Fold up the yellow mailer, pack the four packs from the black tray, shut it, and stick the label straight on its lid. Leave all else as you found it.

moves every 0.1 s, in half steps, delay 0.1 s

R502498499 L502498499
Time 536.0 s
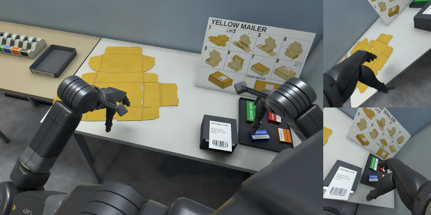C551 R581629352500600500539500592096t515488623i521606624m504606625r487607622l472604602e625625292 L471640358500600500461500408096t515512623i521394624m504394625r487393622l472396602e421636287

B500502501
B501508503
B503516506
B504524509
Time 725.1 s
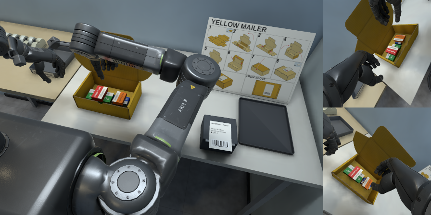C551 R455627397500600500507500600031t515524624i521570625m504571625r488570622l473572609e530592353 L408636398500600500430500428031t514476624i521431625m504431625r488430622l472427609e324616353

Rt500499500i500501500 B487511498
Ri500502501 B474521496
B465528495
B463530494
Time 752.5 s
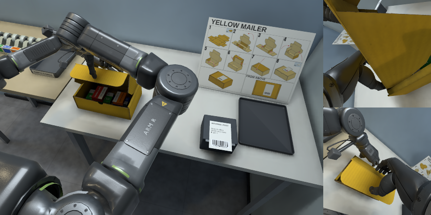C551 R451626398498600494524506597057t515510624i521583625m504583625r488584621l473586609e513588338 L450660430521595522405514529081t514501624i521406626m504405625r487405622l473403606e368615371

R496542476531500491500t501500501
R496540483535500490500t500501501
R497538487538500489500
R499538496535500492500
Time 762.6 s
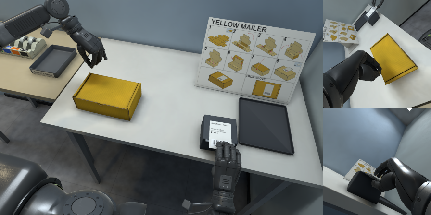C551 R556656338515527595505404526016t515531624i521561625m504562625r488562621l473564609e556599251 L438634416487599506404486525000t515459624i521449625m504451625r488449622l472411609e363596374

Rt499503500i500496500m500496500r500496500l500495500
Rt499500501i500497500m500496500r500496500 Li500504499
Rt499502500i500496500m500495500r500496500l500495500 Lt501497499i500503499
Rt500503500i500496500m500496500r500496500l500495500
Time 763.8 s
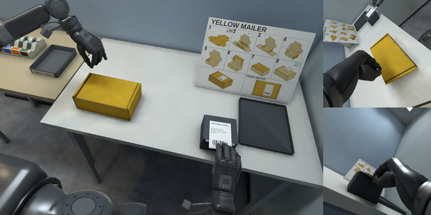C551 R556656338515527595504404526000t515540625i521555625m504555626r487553622l473552609e556599251 L438634416487599506404486525000t515459624i521449625m504451625r488449622l472411609e363596374

Rt503521491i499489496
hold
Rr500497499
R499490496
R496476491
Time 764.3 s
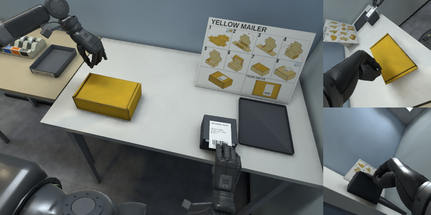C551 R556655338515526595504404526000t515542624i520553625m503553626r488552622l473550609e556599251 L438634416487599506404486525000t515459624i521449625m504451625r488449622l472411609e363596374

R496456484
R495434478t502519492r501497499
R493420478
R488412482
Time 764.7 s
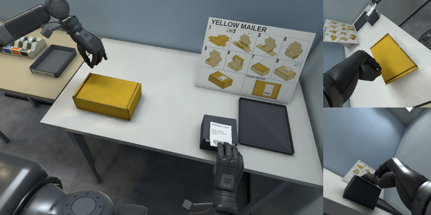C551 R556649336515527595505404526000t515543623i520553625m503552626r488550621l473550609e555595244 L438634416487599506404486525000t515459624i521449625m504451625r488449622l472411609e363596374

R470418496
R442432516
R416454538500502500500
R401476555
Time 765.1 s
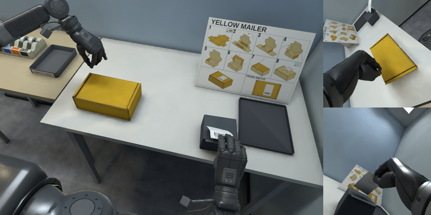C551 R551634335515527595505404526000t515543623i520553625m503552626r488549621l473550609e551588233 L438634416487599506404486525000t515459624i521449625m504451625r488449622l472411609e363596374

R393492564500502500500
R391498565502502499500
R391498565t501517493i500489495m501493496
R393498564500502500500 L498498500500498500500t500497499
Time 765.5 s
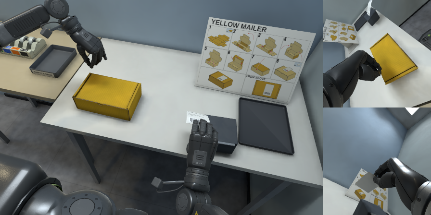C551 R532631346517527595505404526000t515543623i520553625m503552626r488549621l473550609e555593243 L438634416487599506404486525000t515459624i521449625m504451625r488449622l472411609e363596374

R391498565500502500500
R391498563500502500500e497562631 L497498497
R391496565500502498500e485562639
R391496565500502498500e473560640
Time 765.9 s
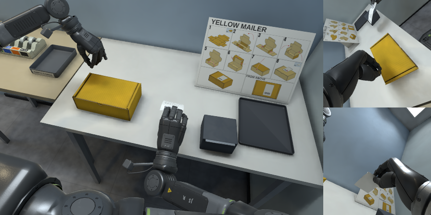C551 R512632358519526595506404526000t515543624i522553625m503552625r488549621l473550609e557605265 L438634416487599506404486524000t514459624i521449625m504451625r488449622l472411609e363596374

R389498564500502500500e457562636
R389498563500502500500e444560632 Lt501497499
R391496563500502500500e433554623
R393498562500502500500e423550617
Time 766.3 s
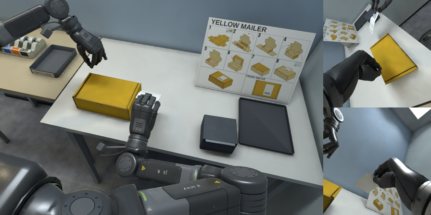C551 R491631371520526594506404526000t515543624i522553625m503552625r488549621l473550609e549616292 L438634416487599506404486524000t514459624i521449625m504451625r488449622l472411609e363596374

R393496564500502500500e415544608
R391498563500502500500e408540600
R393498562500502500500e405534587
R398500559500502500500e404528577
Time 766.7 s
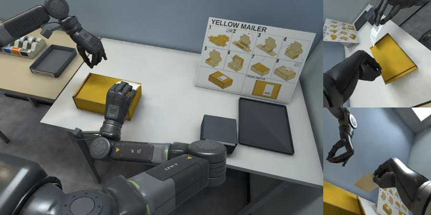C551 R471632383522526594506404526000t515543624i522553625m503552625r488549621l473550609e534625313 L438634416487599506404486524000t515459624i521449625m504451625r488449622l472411609e363596374

R420512548e420524554
R455530532m501492496e450522526
R484532514e478516505
R500520502
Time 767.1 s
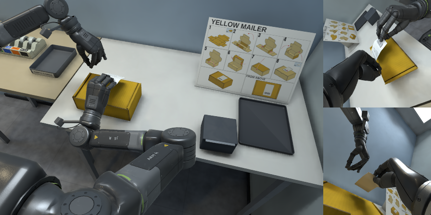C551 R455634393523527594506404526000t515543624i522553625m504552625r488549621l473550609e518630324 L437635416487599506404486524000t515459624i521449625m504451625r488449622l472411609e363596374

hold
hold
Lt501496499i500503499
hold
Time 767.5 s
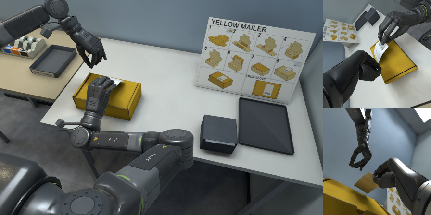C551 R455637393523526594506404526000t515543624i522553625m504552625r488549621l473550609e518632323 L438634416487599506404486524000t515459624i521449625m504451625r488449622l472411609e363596374

hold
hold
R503498497
hold
hold
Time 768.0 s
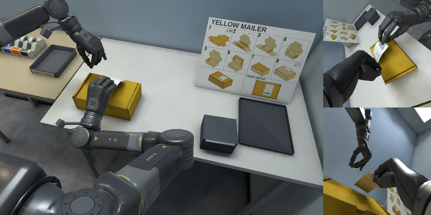C551 R455637393523527594506404526000t515543624i522553625m504552625r488549621l473550609e518631323 L437634416487599506404486524000t515458624i521449626m504451625r488449622l472411609e363596374

hold
R498500500 L518502494
R498502500t500516493i498488495m501491495 L540506490
R498508500500502500500 L572514483
R498512500 L591518482
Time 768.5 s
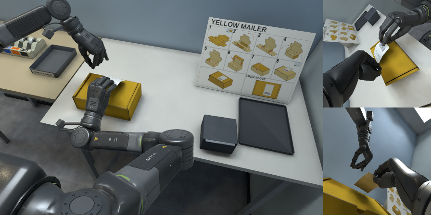C551 R455637393523527594506404526000t515543624i521553625m504552625r488549621l473550609e518632323 L440635415487599506404486524000t515458624i521449626m504451625r488449622l472411609e365597374

R497516497 L590522480
R497520495496500501500 L571526481
R494528490489500503500 L539532483
R493532488483500504500 L514538487
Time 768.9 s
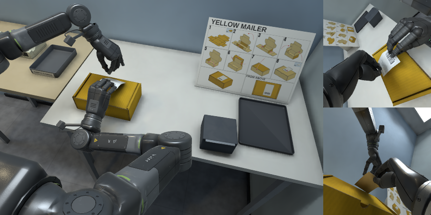C551 R455641393524527593507404527000t515542624i520553625m504552625r488549621l473550609e517634323 L456639412487599506404486524000t515458624i521449626m504451625r488449622l472411609e379598373

R493530486478500507500e501506494 L496540491
R495526486476500506500e505502497 L496538493
R498516491478500505500 L498536493e494514500
R500510494483500504500 L499532496
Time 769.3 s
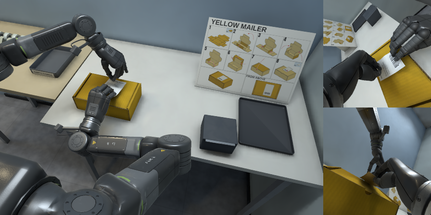C551 R454647391522540589510409539000t515542624i520553625m504552625r488549621l473550609e517635321 L458647411487599506404486524000t515458624i521449626m504451625r488449622l472411609e379602373

R500502498487500503500 L499526498
R500500498489500503500 L499524498
hold
L496512499t501497499
